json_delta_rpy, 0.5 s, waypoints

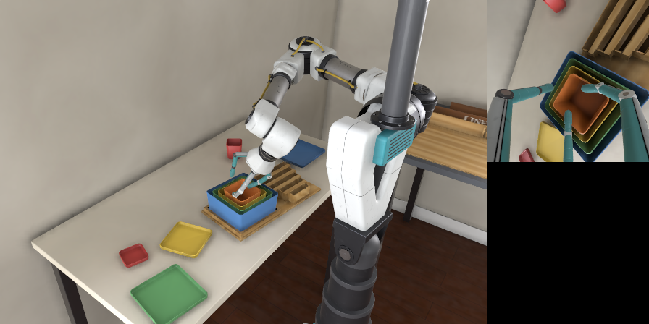R 414 32 108, 58 -2 -82, -82 3 -58, 60, tips 0 -38 200, 31 19 199, -30 18 199. Base. Camera -340 767 844, 60 -60 -53, -70 -71 1

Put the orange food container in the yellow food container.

{"arm": {"position": {"x": -0.2, "y": -0.2, "z": -7.3}, "grip": 0.69, "thumb": {"thumb_x": 0.0, "thumb_y": -0.2, "thumb_z": 0.0}, "index": {"index_x": 46.0, "index_y": 8.9, "index_z": -2.0}, "middle": {"middle_x": -46.9, "middle_y": 8.6, "middle_z": -2.1}}}
